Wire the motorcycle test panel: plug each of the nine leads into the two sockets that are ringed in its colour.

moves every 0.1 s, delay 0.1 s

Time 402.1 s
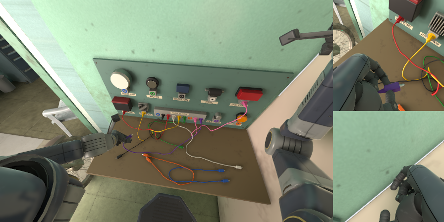C550 R614528343561563547526427564025t517520606i516575607m506544574r490540566l479539559e594589290 L452641322555581521572466439002t518466607i518443610m507454561r490456555l478458550e377572258

R497483496504501495500
R499492497
R500497498
hold
hold
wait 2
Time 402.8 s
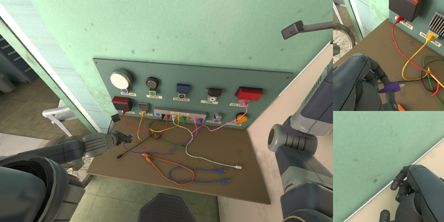C550 R613522342566557549522423560025t517520606i516575607m506544574r490540566l479539559e595585291 L452641322555581521572466439002t518466607i518443610m507454562r490456555l478458550e377572258

R501500498
hold
R501500498
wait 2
L506499499499499499500
L513498499499499498500
L525496498498499496500e507514523
L534494498496498495500e513519534
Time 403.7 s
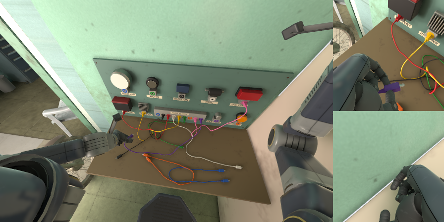C550 R614522342566557549522423560025t517520606i516575607m506544574r490540566l479539559e595586291 L455640322556580520572465440002t518466607i518443610m507454562r490456555l478458550e377574261

L544492499495497494500e520526543
L549491499495497493500e527530545
L551490498495497493500t501482489i504519487m500501501r500500501e533529546
L551488499495497493500t502479487i505521484l501500501
L551485500495497492500t502476485i505524482e544535534
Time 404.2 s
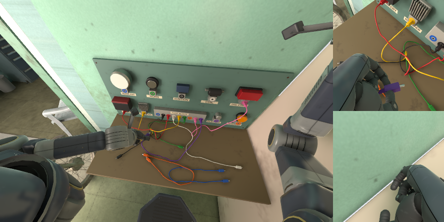C550 R614522342566557549522423560025t517520606i516575607m506544574r490540566l479539559e595586291 L478636321564575517570452447002t518466607i518443610m507454562r490456555l478458550e389588282

L549483500495497492500t503474482i506526479e547531529
L547481500495496492500t504471479i507528476e547518531
L547478501495495492500t504469476i507529472e547507532
L546476502496494492500e547502530
L545474503497494492500i508530472e547497527
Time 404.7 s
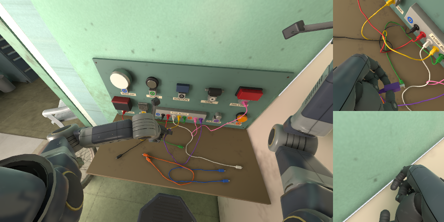C550 R613522342566557549522423560025t517520606i516575607m506544574r490540566l479539559e595585291 L505626322573567515566437458002t518466607i518443610m507455563r490456556l478458551e414600301

L545473504497493492500e546494524
L544472505497492492500e551501515
L544473506497492491500e555513503
L544475506497492491500e558518495
L545478508497492491500e559515490
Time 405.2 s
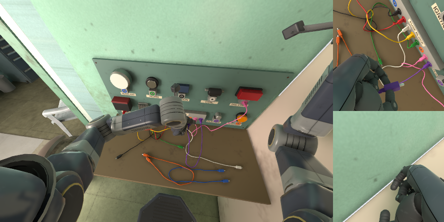C550 R613522342566557549522423560025t517520606i516575607m506544574r490540566l479539559e594585291 L530611326580557521561426472001t518465607i518442610m507455563r490456556l478458551e441601311

L546481509497492491500e557511486
L547486510497492491500e552508483
L548492511498492490500e547506481
L547499513498492489500e539507478
L546506514498493487500e533508476
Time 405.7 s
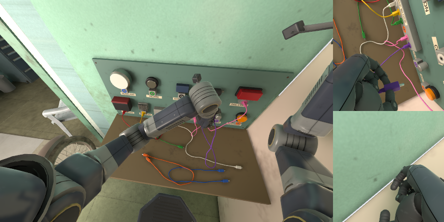C550 R613522342566557549522423560025t517520606i516575607m506544574r490540566l479539559e594585291 L556603332584545530551415486001t518465607i518442610m507455563r490456556l478458551e471606303

L543515516498494486500e524510476
L539522517498494485500e518511477
L531529519497496487500e514511476
L524535520497497490500e512509478
L515541520498499494500e506506487
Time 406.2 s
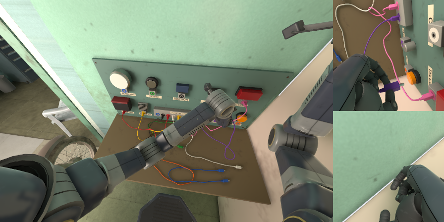C550 R613522342566557549522423560025t517520606i516575607m506544574r490540566l479539559e594585291 L578612341588528537531405497001t518465607i518442610m507455563r490456556l478458551e484611290

L507543520498500497500
L501540518498501498500
L498535515498501499500
L497525510
L498514506500500500500
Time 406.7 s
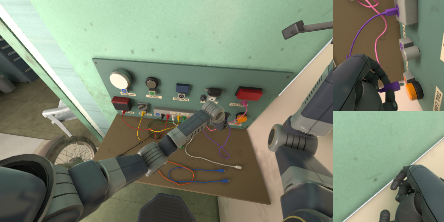C550 R613522342566557549522423560025t517520606i516575607m506544574r490540566l479539559e594585291 L584635350590525536526404502001t518465607i518442610m507455563r490456556l478458551e486613287

L498506502t503472478i508530473r500500499
R499499498 Lt503476482i507528478m500499499l500500499
L499499500t502480486i506525482m500499498r500499498l500499498
Lt501483489i505521486
Lt500485491i504519488r500500499
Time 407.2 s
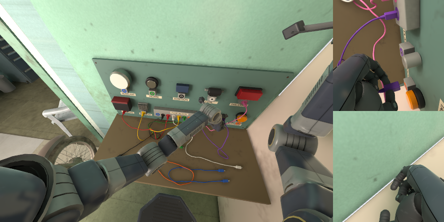C550 R613522342566557549522423560025t517520606i516575607m506544574r490540566l479539559e594585291 L583639352590526536526404502002t519465607i518442610m507454562r490456555l478458550e485613287

Lt500484490m500500501l500501501
hold
L497498498
Lm500501501r500500501
hold
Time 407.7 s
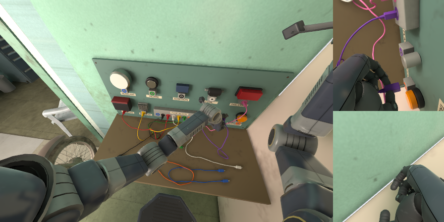C550 R613522342565557549522423560025t517520606i516575607m506544574r490540566l479539559e594585291 L583639352590525536526404502002t518466607i518443610m507454562r490456554l478458550e485613287

hold
hold
R498503499e501505499 L499503499e500502502
R498510498e501512499 L499510499e500510502
R499518498e500520499 L498518499e500517501
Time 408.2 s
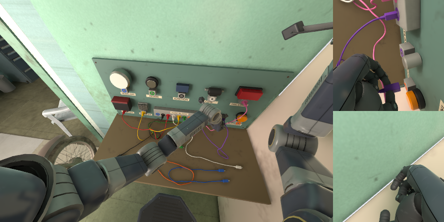C550 R613522342566557549522423560025t517520606i516575607m506544574r490540566l479539559e594585291 L583639352590525536526404502002t518466607i518443610m507455562r490456555l478458550e485612287

R499523499e499525498 L498524499e500520500
R499523499e499525498 L499524499e501519500
R498520499e499522499 L499520499e501518501
R498518498e500520500 L499517499e501518501
R498518498e500520500 L498518499e501519501
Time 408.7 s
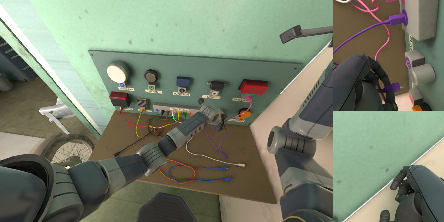C550 R613524342566557549522423560025t517520606i516575607m506544574r490540566l479539559e594586290 L583641352590525536526404502002t518466607i518443610m507455562r490456555l478458550e485612287

R498519499e500521500 L499518499e501519501
R498519499e500521500 L499519499e501519501
R498518499e500520500 L499518499e501519501
R498514499e500516502 L499515499e501518502
R498508499e500510502 L499508499e501513502
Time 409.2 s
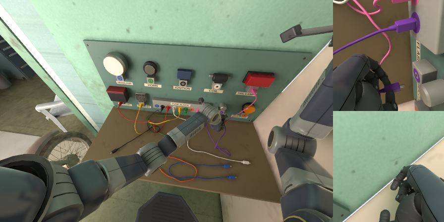C550 R613523342566557549522423560025t517520606i516575607m506544574r490540566l479539559e594586290 L583640352590526536527404502002t518466607i518443610m507455562r490456555l478458550e485612287

hold
hold
R499499498
hold
hold
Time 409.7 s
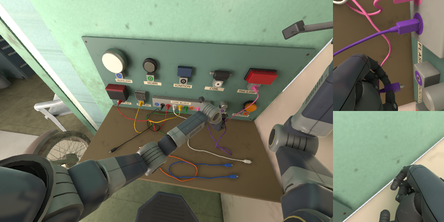C550 R613522342566557549522423560025t517520606i516575607m506544574r490540566l479539559e595585291 L583639352590525536526404502002t518466607i518443610m507455562r490456555l478458550e485613287

L499500502498500500500
L499501507497501500500
L499501512496502500500
L500501514495501500500
L500500513496501500500
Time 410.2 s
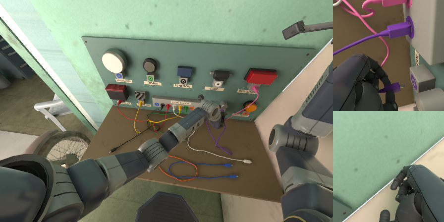C550 R613522342566557549522423560025t517520606i516575607m506544574r490540566l479539559e595585291 L583639356590527533527404507002t518466607i518443610m507455562r490456555l478458550e487610290

L500500510
L499499507
L499499504499499500500
L499499503t502482490i504519487
Lt504479487i505522484
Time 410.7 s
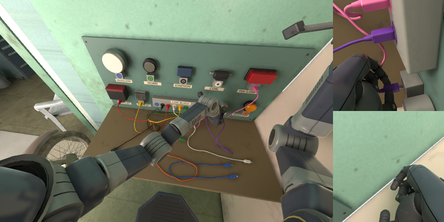C550 R613522342566557549522423560025t517520606i516575607m506544574r490540566l479539559e595585291 L584640361590529532527404510002t516466607i518443610m507455562r490456555l478458550e489605294

L499498501500500500500t505477485i506524481
Lt505474482i506526478
Lt506471478i508529474
Lt506470476i508530472
Lt506470477
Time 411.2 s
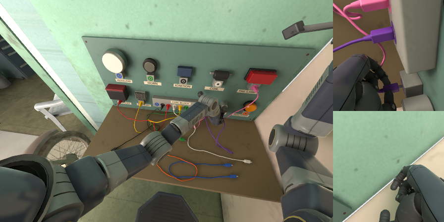C550 R613522342566557549522423560025t517520606i516575607m506544574r490540566l479539559e595585291 L584640361590529532527404510001t516465607i518443610m507455562r490456555l478458550e490604294

hold
hold
L499499502499500500500
L499499504498499500500
L499499507498499500500
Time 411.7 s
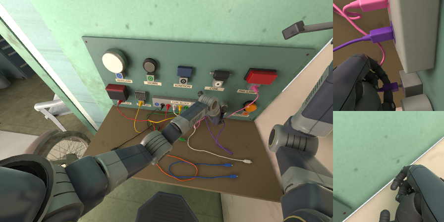C550 R613522342566557549522423560025t517520606i516575607m506544574r490540566l479539559e595585291 L584639361590529531527404511001t515464606i518441610m507455562r490456555l478458550e490603294

L499499512498499500500
L499500513
L498500512
L497498510
hold
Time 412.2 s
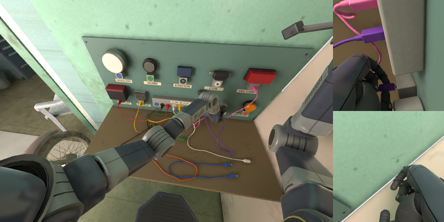C550 R613522343565557549522423560025t517520606i516575607m506544574r490540566l479539559e594586292 L585640364590531531528405514000t511462605i518441609m507455562r490456555l478458550e492599297

L496497507
L496497505
L496497504
hold
hold
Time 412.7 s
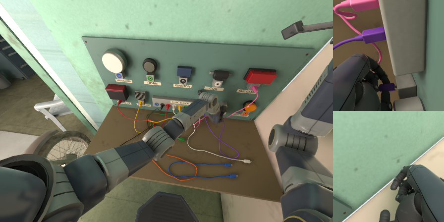C550 R613522343565557549522423560025t517520606i516575607m506544574r490540566l479539559e594585291 L584640364590531531527405514000t511462605i518441609m507455562r490456555l478458550e492599296

L498499499500500500500
hold
hold
hold
hold
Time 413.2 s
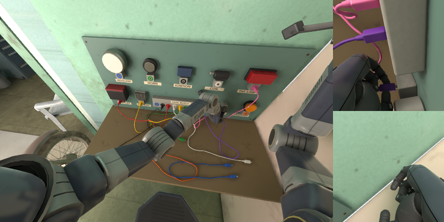C550 R613522342566557549522423560025t517520606i516575607m506544574r490540566l479539559e594585291 L585640363590531531528405515000t512462605i518442609m507455562r490456555l478458550e492599296

L499499499
hold
hold
L498499499
L499499499
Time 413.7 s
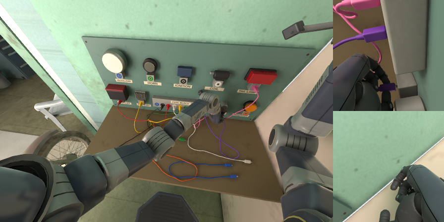C550 R613522342566557549522423560025t517520606i516575607m506544574r490540566l479539559e594585291 L585640363590531531528405514000t512463605i518442609m507455562r490456555l478458550e492599296

hold
hold
hold
Lt509473480i507530476
Lt508480487i506524482m500501503r500502502l501501502
Lt506494496i502508493m500501506r500501503l501501503
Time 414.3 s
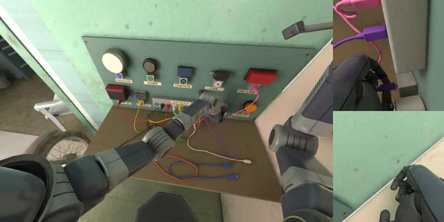C550 R613522342566557549522423560025t517520606i516575607m506544574r490540566l479539559e595585291 L585640363590531531528405514000t513463605i518442609m507455562r490456555l478458550e492599296

Lt504507501i499495498m500501510r500504507l501502507
Lt504508502i499492499m500500509r500502508l500501505
Lt504509502i499492500l500501503
Ll500500502
Lt503505500i500499500m499500502r500500502
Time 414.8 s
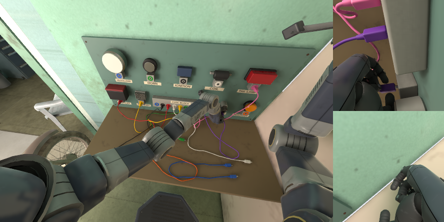C550 R613522342566557549522423560025t517520606i516575607m506544574r490540566l479539559e594585291 L585640363590531531528405515011t516471607i518435608m507456574r490460565l478460557e492600295

L499498500i500501500
L497497503t503502500l501500501
L496497506501500500500
L496498505504499499500t503500500
L497500502507499499500l500501501
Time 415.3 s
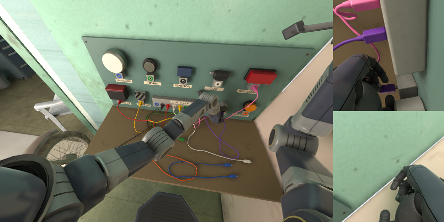C550 R613522342565557549522423560025t517520606i516575607m506544574r490540566l479539559e594585291 L584640363590531531528405513012t515473606i518435608m506457575r490460566l479460559e492600296

L498502500509499499500t505500501
L499503497509499498500
L499503495508500498500t503499501m501500500
L500501495506500499500
Lt498498500
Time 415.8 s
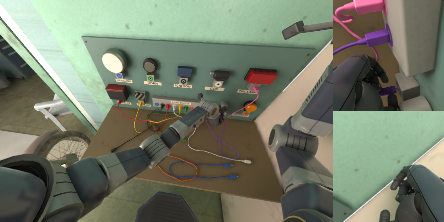C550 R613522342566557549522423560025t517520606i516575607m506544574r490540566l479539559e595585291 L584641363590523537525403498012t520473607i518435608m506457575r490460566l479461560e488607292

L499499498501500500500
L499499499t497499499m499500500
hold
hold
L498499497
L498499494
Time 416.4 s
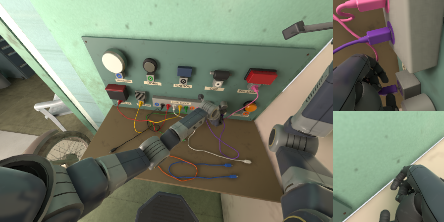C550 R613522342566557549522423560025t517520606i516575607m506544574r490540566l479539559e595585291 L585641362590523537526403497011t517472606i518435608m506457575r490460566l479461560e488608291

L498499491
L498499489
L499498491
L499498493
hold
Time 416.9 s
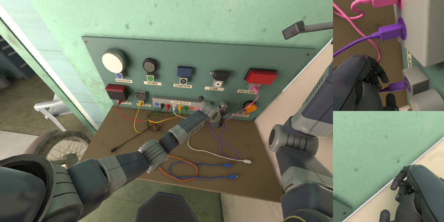C550 R613522342566557549522423560025t517520606i516575607m506544574r490540566l479539559e595585291 L584641358590522537526403497011t517471606i518435608m506457575r490460566l479461560e487611289

hold
hold
Lt500495500i500505500
hold
hold
Li500505500
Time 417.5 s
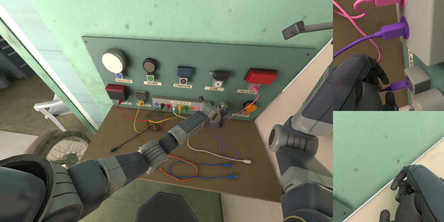C550 R613522342566557549522423560025t517520606i516575607m506544574r490540566l479539559e594585291 L584641358590523537526403497005t517468606i518438608m506457574r490460566l479461560e486611288

Lt500499500i500505500
Lt500499500i500505500
Lt500497500i501505500
Lt500497500i501505500
Lt501497498i501505497m500500499
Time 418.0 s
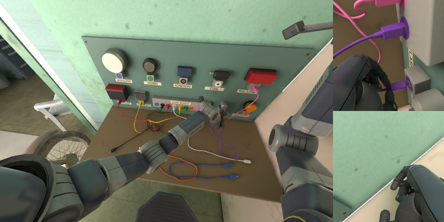C550 R613522342566557549522423560025t517520606i516575607m506544574r490540566l479539559e595585291 L584641358590523537526403497001t517466607i518443609m506457574r490460566l479461560e486611288

Lt502485491i503515489m500500497r500500498l500499498
Lt504476483i506523481r500500497l501500497
Lt504472480i506526478m500500497l501499497
Lm500500497r500500497l501499497
Lm500500497r500500497
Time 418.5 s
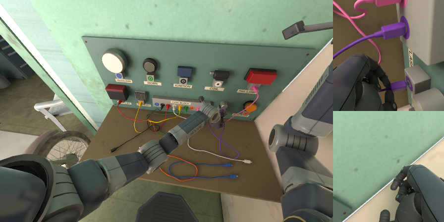C550 R613522342566557549522423560025t517520606i516575607m506544574r490540566l479539559e595585291 L584641358590523537526403497000t517465606i518443610m506457571r490460563l479461557e486611289

Lt505473480i507528476m500500497r500500497l500500498
Li507528475m500500497r500500497l500500498
hold
Lm500500497r500499497l500499498
hold
Lm500500497l500499498
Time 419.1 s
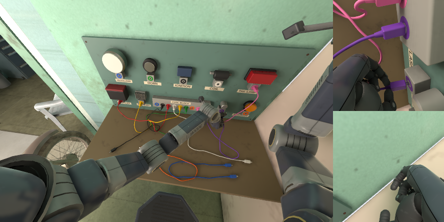C550 R613522342566557549522423560025t517520606i516575607m506544574r490540566l479539559e595585291 L584641358590523537526403497000t517463606i518443611m506457566r490460558l479459553e486611289

L499499499499500500500m500499498r499499498
L498497500498499500500
L498495502496499500500
L498493504494498501500t505472479i508530473m500499499r500498499
L497492507492497501500t505472478i508531471
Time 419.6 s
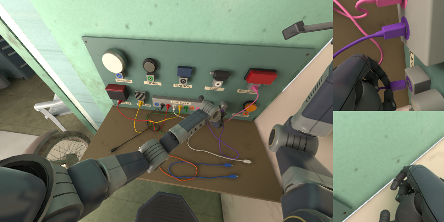C550 R613522342565557549522423560025t517520606i516575607m506544574r490540566l479539559e594585291 L584640358589525537526404502000t517463605i518442611m506456563r490459556l478459551e487610289

L498492510490497501500
L499493512490497501500i509533470
L499494512492497501500t506477483
L499495511495498500500t506479486
Lt505486494
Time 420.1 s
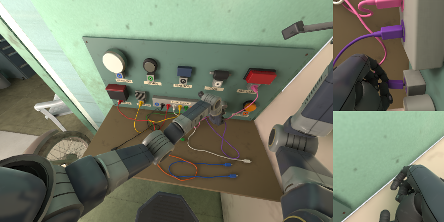C550 R613522343566557549522423560025t517520606i516575607m506544574r490540566l479539559e595585292 L584640360587535536530407520000t519444591i519444608m506455562r490457556l478459551e492602295

Lt501499508i507528476
Lt500499507i507528475
Lt500497504i507528473
Li508528471l499500500
hold
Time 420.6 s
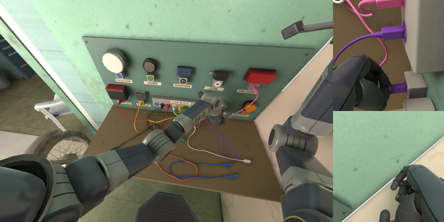C550 R613522343566557549522423560025t517520606i516575607m506544574r490540566l479539559e594585292 L584640360587535535529407521000t522439592i519448610m506455562r490457556l478459551e492601295

L499500500500500500500
hold
hold
Li507526472
hold
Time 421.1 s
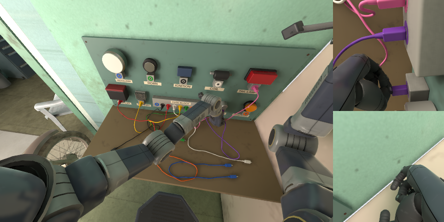C550 R613522342566557549522423560025t517520606i516575607m506544574r490540566l479539559e594585291 L584641359587536535530407522000t523440592i519450609m506455562r490457556l477459551e492602293

L499499498500500500500
hold
L499498499i507525473
Li507524474
L499499498500500500500
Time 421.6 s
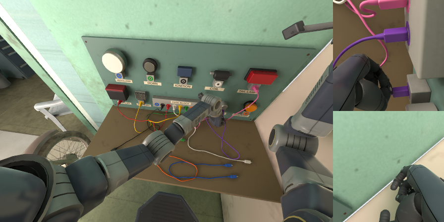C550 R613522342566557549522423560025t517520606i516575607m506544574r490540566l479539559e594585291 L584641358586536535530407522000t523440591i520452607m506455562r490457556l477459551e492602293

Li507524475
Lt499495504
L499498499
Lt499495503
Lt498501507i505518482m500500502r500501501l500500501
Lt496516514i501499495m500503504r500501502l501502503
Lt495534516i497478500m500501509r500502505l502503505
Lt495539516i497473501m500501510r500502509l501501504
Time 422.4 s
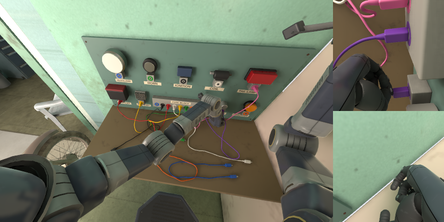C550 R613522342566557549522423560025t517520606i516575607m506544574r490540566l479539559e595585291 L584641358587536535530407522000t523443592i520451607m506457565r490458557l478460553e492602293

Lt494535511m500499507l501500503
Lt495525506i498490500m500500504l500500502
Lt494523504r500500502
Lt499516502m500500501l500500502
L499496502501500500500t501500500
